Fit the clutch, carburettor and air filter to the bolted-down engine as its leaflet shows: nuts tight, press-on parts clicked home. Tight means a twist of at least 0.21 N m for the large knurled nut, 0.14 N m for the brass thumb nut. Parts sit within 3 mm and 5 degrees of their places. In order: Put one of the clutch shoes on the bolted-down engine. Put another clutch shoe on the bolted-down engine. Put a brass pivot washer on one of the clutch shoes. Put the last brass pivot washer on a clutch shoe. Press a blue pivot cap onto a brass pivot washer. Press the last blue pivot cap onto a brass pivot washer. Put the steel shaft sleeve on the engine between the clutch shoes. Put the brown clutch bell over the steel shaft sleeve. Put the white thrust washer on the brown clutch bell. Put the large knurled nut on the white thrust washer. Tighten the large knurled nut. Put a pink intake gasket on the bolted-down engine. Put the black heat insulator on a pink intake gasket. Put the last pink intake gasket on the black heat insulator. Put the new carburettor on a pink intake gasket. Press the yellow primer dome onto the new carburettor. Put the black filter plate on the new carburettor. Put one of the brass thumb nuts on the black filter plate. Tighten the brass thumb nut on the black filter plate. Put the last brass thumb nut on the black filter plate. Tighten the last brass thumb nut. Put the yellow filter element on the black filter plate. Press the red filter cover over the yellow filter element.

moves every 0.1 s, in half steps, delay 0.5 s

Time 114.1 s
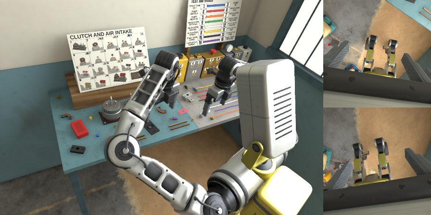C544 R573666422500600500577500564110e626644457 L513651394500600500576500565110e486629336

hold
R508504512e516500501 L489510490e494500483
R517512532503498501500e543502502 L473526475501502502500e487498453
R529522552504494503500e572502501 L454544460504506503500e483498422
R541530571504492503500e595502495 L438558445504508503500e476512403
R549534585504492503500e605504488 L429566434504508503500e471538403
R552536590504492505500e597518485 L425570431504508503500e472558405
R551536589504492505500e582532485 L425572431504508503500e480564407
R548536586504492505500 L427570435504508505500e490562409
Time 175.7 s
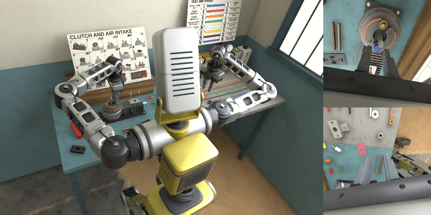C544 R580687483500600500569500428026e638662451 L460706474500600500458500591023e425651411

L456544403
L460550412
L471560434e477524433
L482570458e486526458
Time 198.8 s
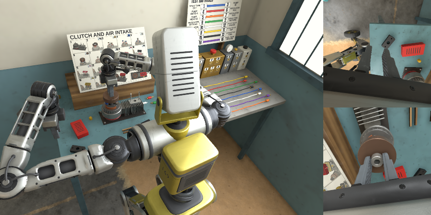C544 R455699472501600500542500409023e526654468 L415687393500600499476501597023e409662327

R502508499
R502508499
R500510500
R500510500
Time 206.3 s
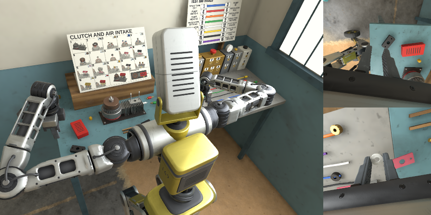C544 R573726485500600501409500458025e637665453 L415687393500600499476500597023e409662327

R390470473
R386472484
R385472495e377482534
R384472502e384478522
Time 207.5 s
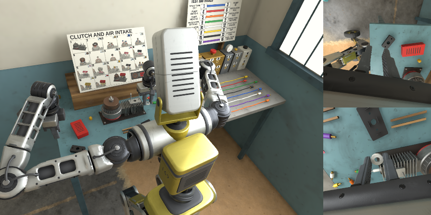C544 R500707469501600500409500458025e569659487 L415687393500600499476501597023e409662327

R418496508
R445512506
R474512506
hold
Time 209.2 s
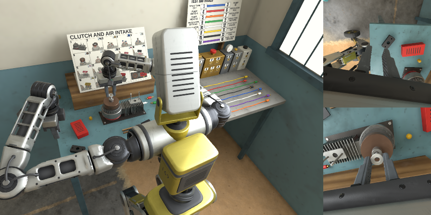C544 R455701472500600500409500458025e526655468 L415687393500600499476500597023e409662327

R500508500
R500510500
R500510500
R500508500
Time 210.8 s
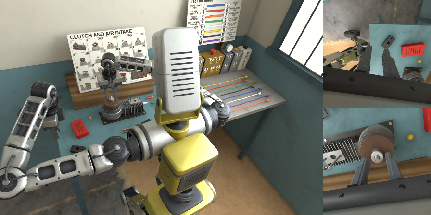C544 R455702472500600500409500458034e527656469 L415687393500600499476501597023e409662327

R617530531499454498500
R615532532499452498500
R615532532499452498500
R617532531499454498503
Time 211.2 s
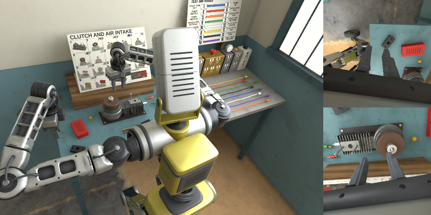C544 R468691475499600501419500442039e536650475 L415687393500600500476500597023e409662327

R617530531499454498500
R615532532499452498494
R614532530499452498500
R614530530499454498500
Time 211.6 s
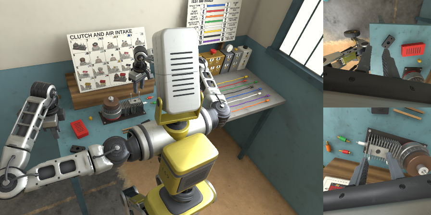C544 R493698483499600501444500417039e561655485 L415687393500600500476500597023e409662327

R615530532499454498500
R615530532500454500500
R614530530500454500500
R614528530499452498500
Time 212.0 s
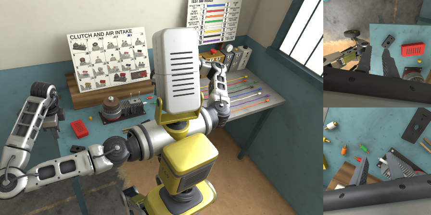C544 R518704490500600501477500403036e586661486 L415687393500600500476500597023e409662327

R615528532499452498500
R615530532500454500500
R614530530500454500500
R614528530500452500500
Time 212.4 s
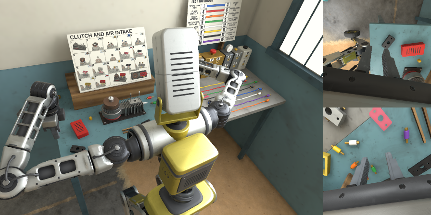C544 R540710496499600500507500400036e610665478 L415687393500600500476500597023e409662327

R613528533500452500500
R612530531501454497500
R604532528501456497500
R578536520500468500500
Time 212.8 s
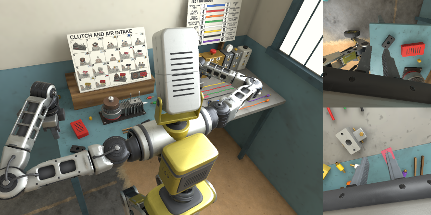C544 R569717503499600500545500411036e627666465 L415687393500600500476500597023e409662327

R548538513500480500500
R520524506502490499500
R505508502
hold
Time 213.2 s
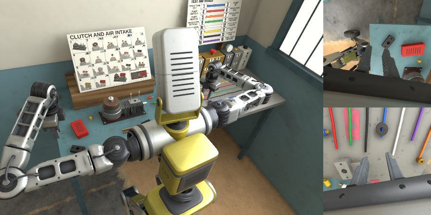C544 R591723509500600500570500429036e637665454 L415687393500600500476500597023e409662327

hold
R498514501
R499530503
R500536504499498498500
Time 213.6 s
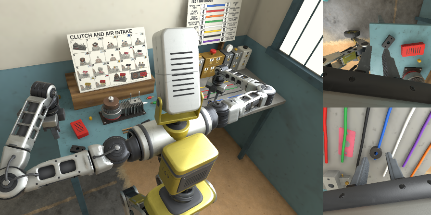C544 R603730513500600500582500442036e638664451 L415687393500600499476500597023e409662327

R500532504
R498518501
R500506500
R500500500
R500500500500500500464
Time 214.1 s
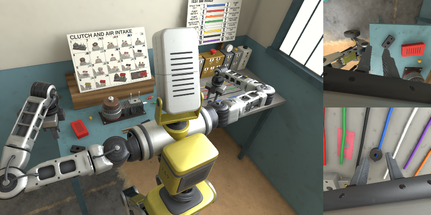C544 R603732513500600500582500442036e638665451 L415687393500600500476500597023e409662327

hold
hold
hold
hold
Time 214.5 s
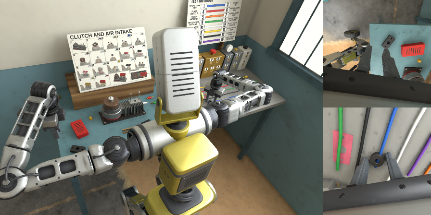C544 R603738513501600500582500443036e637666453 L415687393500600499476500597023e409662327

hold
R488478493
R468456484500498500500
R438454468500494500500
R412464451498490501500
R397468443498488501500
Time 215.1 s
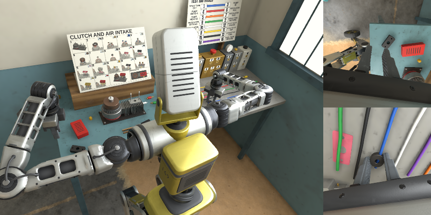C544 R603738513501600500582499443027e637666453 L415687393500600499476500597023e409662327

R393470443500488500500
R393472443500488500500e471502542
R392472441498488501500e462500551
R392472441498488501500e450502557
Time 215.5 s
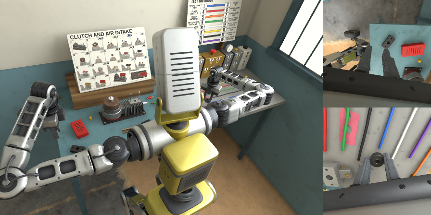C544 R593730508501600500584500445027e638665452 L415687393500600499476501597023e409662327

R392472441498488501500e437502563
R391472443500488500500e425496567
R391472448500488500500
R386472457498488501500
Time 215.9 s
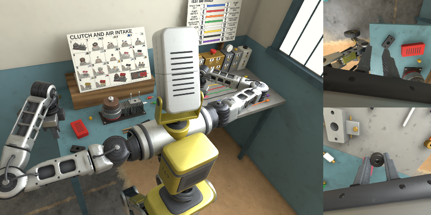C544 R569723495501600500588500453027e633666458 L415687393500600499476500597023e409661327

R383472467498488501500
R380470480500488500500
R379470487500488500500
R377472492501488502500
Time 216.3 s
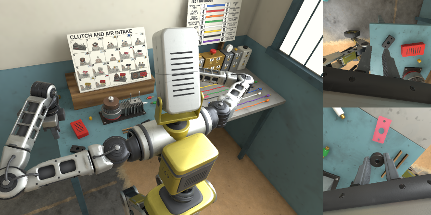C544 R549718484501600500592499461027e619666472 L415687393500600499476501597023e409662327

R377472492501488502500
R377472492501488502500
R378472494501488502500
R378472494501488502500
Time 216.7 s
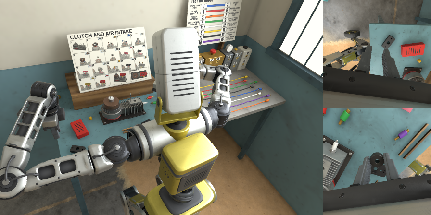C544 R520711476502600500595498470027e594664484 L415687393500600499476500597023e409662327

R378472494501488502500
R378472496501488502500
R386478497501488502500
R411496498501492502500
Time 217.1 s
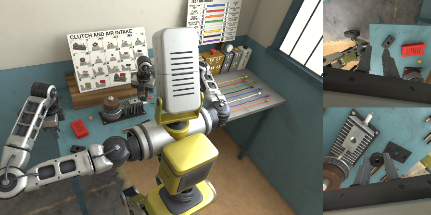C544 R493705474502600500598498479027e565661486 L415687393500600499476501597023e409662327

R440512500502494504500
R470512503
hold
R501500502500500500500
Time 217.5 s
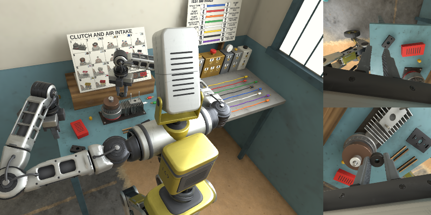C544 R466699472502600500599498488027e539656478 L415687393500600499476501597023e409662327

R501500502
hold
hold
R500504500
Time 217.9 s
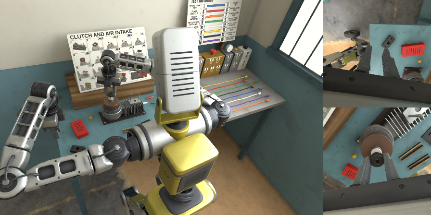C544 R455700472501600500600499491027e526656468 L415687393500600499476501597023e409662327

R500508500
R501510502
R501508502
R500508500
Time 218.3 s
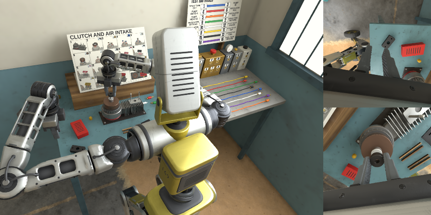C544 R455700472501600500600499491027e526656468 L415687393500600499476500597023e409662327

R500510500
R500510500
R500508500
hold
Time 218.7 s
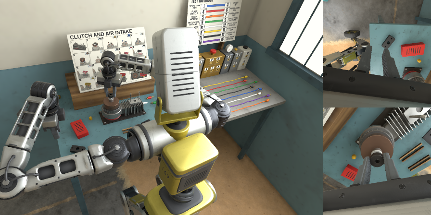C544 R455701472501600500600499491027e526656468 L415687393500600499476500597023e409662327

hold
R501506502500546500500
R501504502500592500500
R501504502500608500500
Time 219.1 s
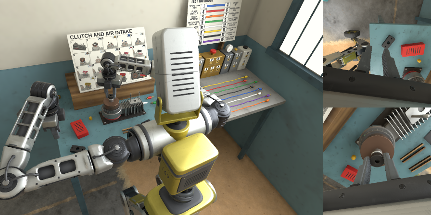C544 R455703472501600500600499491027e526657469 L415687393500600500476500597023e409662327

R501504502500608500500
R501504502500610500500
R500504500500610500500
R500504500499610498500
R500504500499610498500
